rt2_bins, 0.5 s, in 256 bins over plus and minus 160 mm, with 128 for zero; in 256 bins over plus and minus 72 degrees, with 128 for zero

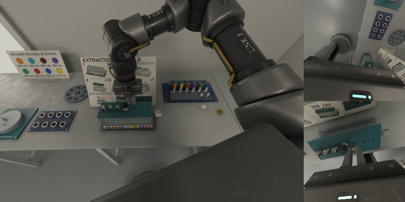R 467 -59 190, 0 -1 -100, -34 -94 1, 13. L 420 421 380, -1 0 -100, 92 -39 0, 110. Base. Head -21 52. Camera 120 -25 622, 57 -22 -79, -36 -93 0

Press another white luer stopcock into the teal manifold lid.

0 128 130 123 128 128 128 255 128 128 128 128 128 128 0 128 128 128 128 128
